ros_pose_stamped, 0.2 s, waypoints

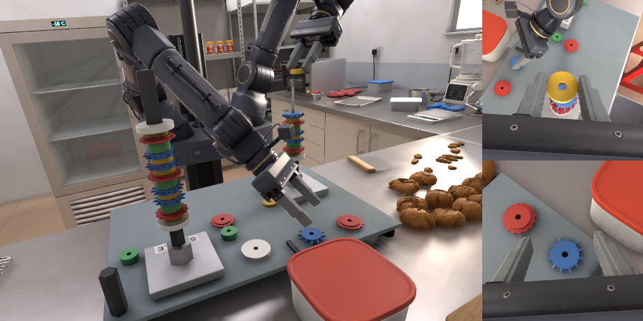R 664 32 899, 51 48 -71, 68 -73 0, 68. L 474 131 1159, 24 -67 -71, -94 -34 0, 35. Base. Camera 1092 -259 1213, -88 32 -36, 37 92 -8
right_pose: {position: {x: 0.6641, y: 0.0322, z: 0.8994}, orientation: {x: -0.859, y: -0.340, z: -0.355, w: 0.141}}
right_gripper: {position: 0.0685}
left_pose: {position: {x: 0.4738, y: 0.1310, z: 1.1587}, orientation: {x: 0.755, y: -0.532, z: 0.314, w: 0.220}}
left_gripper: {position: 0.0348}
base: {forward: 0.0000, left: 0.0000, turn_left: 0.000}

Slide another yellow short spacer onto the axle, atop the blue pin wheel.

right_pose: {position: {x: 0.6657, y: 0.0330, z: 0.8804}, orientation: {x: -0.860, y: -0.337, z: -0.357, w: 0.139}}
left_pose: {position: {x: 0.4681, y: 0.1179, z: 1.1505}, orientation: {x: 0.755, y: -0.532, z: 0.314, w: 0.221}}
left_gripper: {position: 0.0256}
base: {forward: -0.0002, left: 0.0004, turn_left: 0.000}
